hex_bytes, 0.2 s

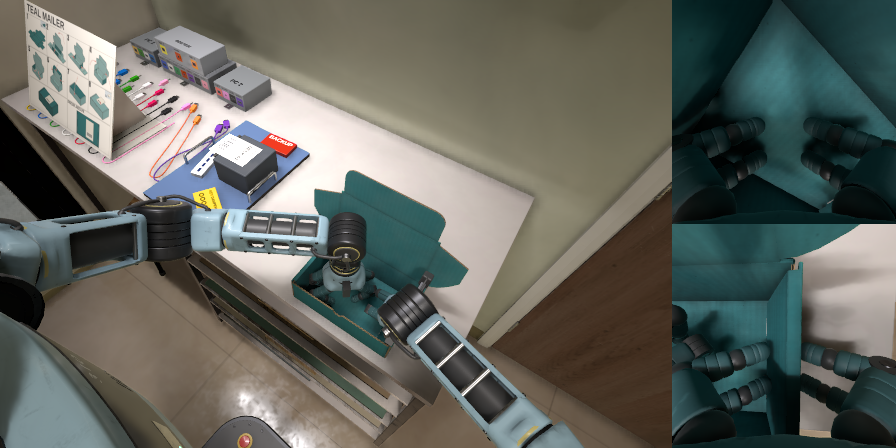R 155 697 290, 15 93 34, 83 7 -55, 22, tips 19 -19 107, 19 19 107, -19 20 109, -19 -19 106. L 37 725 355, 0 100 0, 100 0 9, 32, tips 19 24 109, 19 -24 109, -19 -24 109, -19 25 109. Base. Camera 1591, 3 80 61, 100 -3 0

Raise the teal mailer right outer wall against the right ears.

7E982D8227317C9810FB880081F7FE8007CF7FB8007D77EF8008327FA800800800800800800B1F800800800800800800800800800800800800800800800
